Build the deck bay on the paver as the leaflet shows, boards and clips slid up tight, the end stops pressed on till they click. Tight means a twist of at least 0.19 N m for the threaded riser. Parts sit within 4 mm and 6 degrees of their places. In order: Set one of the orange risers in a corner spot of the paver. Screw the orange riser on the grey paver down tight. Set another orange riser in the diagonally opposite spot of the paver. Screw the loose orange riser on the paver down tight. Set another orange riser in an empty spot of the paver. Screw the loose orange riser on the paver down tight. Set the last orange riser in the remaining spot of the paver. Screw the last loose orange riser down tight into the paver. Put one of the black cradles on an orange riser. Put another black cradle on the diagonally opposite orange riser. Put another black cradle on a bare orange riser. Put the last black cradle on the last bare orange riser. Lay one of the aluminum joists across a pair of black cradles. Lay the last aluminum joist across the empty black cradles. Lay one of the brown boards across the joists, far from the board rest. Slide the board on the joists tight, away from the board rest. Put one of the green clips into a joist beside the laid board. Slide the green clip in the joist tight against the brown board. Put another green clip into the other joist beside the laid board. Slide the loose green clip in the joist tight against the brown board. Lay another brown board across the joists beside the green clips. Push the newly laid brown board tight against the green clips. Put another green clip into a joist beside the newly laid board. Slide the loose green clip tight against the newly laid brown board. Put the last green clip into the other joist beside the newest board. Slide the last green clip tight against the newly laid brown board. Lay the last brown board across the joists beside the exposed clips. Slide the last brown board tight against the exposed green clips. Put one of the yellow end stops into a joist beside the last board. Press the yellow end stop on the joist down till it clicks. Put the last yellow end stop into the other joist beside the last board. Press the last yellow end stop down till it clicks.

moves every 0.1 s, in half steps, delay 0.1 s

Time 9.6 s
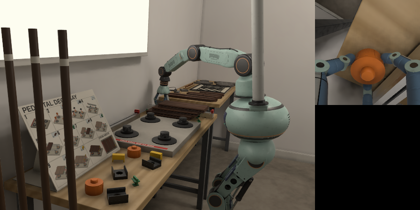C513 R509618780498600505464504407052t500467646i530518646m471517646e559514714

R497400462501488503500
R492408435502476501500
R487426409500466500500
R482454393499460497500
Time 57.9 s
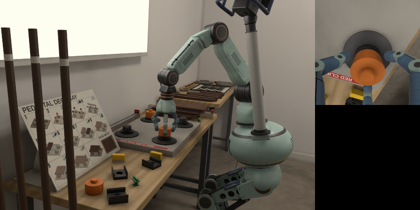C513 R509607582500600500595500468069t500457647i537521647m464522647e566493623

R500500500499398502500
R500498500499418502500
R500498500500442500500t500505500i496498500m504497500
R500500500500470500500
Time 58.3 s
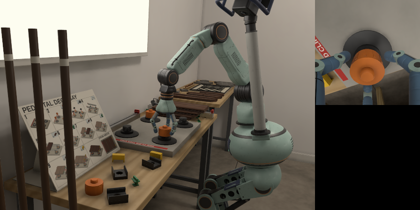C513 R509607582500600500594500535069t500457647i537521647m464522647e566493624

Rt500505500i496498500m504497500
Rt500505500i496498500m505497500
Rt500505500i496497500m505497500
Rt500505500i496497500m505497500
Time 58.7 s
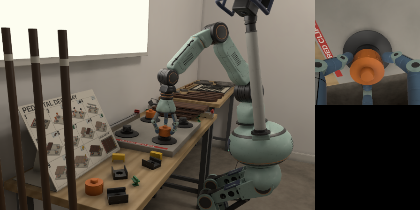C513 R509607582500600500590500543057t500464647i532519647m469518647e566493624

Rt500499500i496497500m500500499
Rt500502499i499499499m502498499
Rt500507498i493496498m509495497
Rt500513496i487493495m516491495
R500500500500504500500t500515495i483491494m519489493
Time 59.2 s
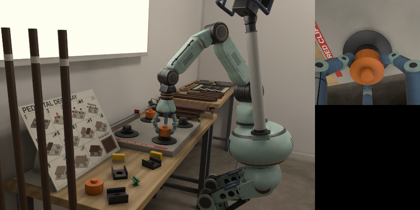C513 R509607582500600500590500543053t500466646i529517646m470518646e566493624

R500500500500526500500
R500500500500554500500t500514496
R500500500501580498500
R500500500501600498500
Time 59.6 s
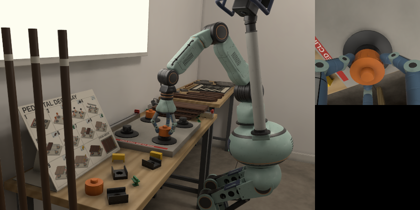C513 R509608582500600500600500506052t500466646i529516646m471518646e566493623

R500500500500606500500
R500500500500608500500m517488493
R500500500500612500500
R500500500500612500500
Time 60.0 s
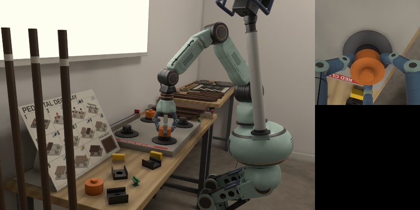C513 R509608582500600500572500431052t500467646i529516646m471518646e566493623

R500500500500610500500
R500500500498610499500m516487493
R498500499498612499500
R497500501501610498500
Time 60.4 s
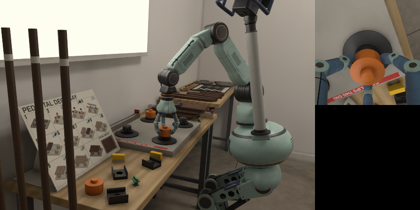C513 R509608582499600500497500400052t500466646i529516646m471518646e566493623

R499500502501610498500
R499500502500610500500
R499500502500610500500
R499500502500610500500
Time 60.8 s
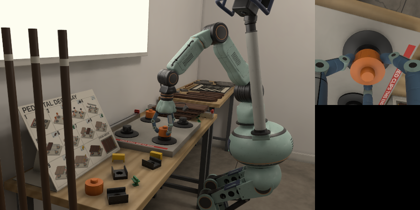C513 R509608582500600501424501436052t500466646i529516646m471518646e566493623

R499500502500610500500
R499500502500610500500i482492494m515487494
R499500502500608500500
R499500502500610500500
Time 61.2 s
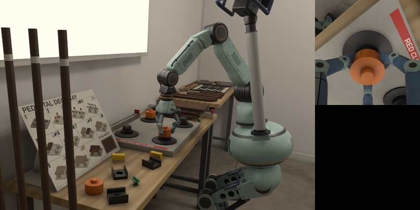C513 R509608582500600501401500513052t500466646i529516646m471518646e565493623

R499500502500612500500
R499500502500612500500
R501500503500610500500
R501500503500610500500
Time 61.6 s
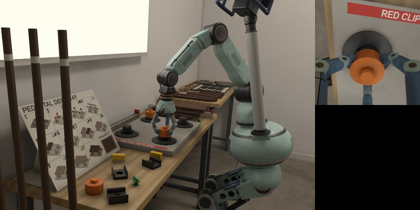C513 R509608582501600500443500582052t500466646i529516646m470517646e565493623

R501500503500612500500
R502500501500610500500
R502500501500610500500
R500500500500602500500
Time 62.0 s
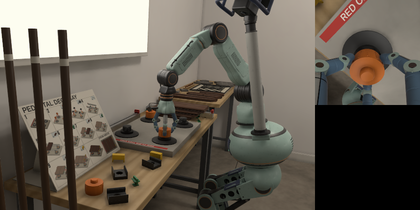C513 R509609582500600500524500597052t500466646i529516646m470517646e565493623

R500500500500580500500
R500500500500560500500
R500500500500532500500
hold
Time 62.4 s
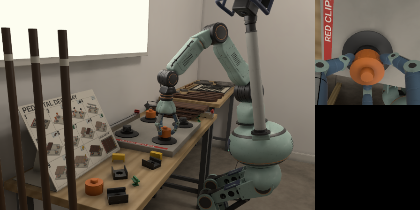C513 R509609582500600500564500577052t500466646i528517646m470517646e565493623

hold
Rt500511497i488494496m512490496
Rt500504499i496498499m504497499
Rt500499500i501500500m499501500
Rt500497500i503501500m498502500
Rt500495500i504502500m496502500
Rt500492500i508504500m494503500
